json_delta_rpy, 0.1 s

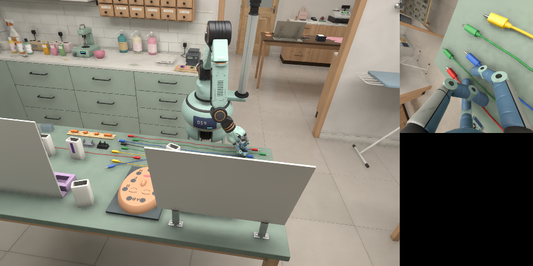R 354 243 20, 1 64 -77, -1 -77 -64, 26, tips 0 29 102, 15 9 147, -15 9 146. Base. Camera 1378 95 755, -84 -8 -54, -12 99 4

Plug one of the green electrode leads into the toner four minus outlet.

{"arm": {"position": {"x": 0.2, "y": 8.2, "z": 0.1}}}
